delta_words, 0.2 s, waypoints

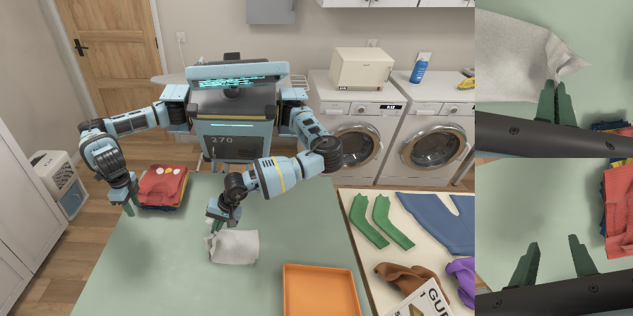R -371 714 623, 9 100 -1, 7 1 100, 40. L -89 786 580, -37 93 -10, -93 -36 8, 2. Base. Camera 869, -1 62 78, 100 1 0

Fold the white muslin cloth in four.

R down 1 away 1 tipaway 0 L right 62 down 7 near 5 tipaway 3 cw 1 tipleft 16 close 2 B500500500
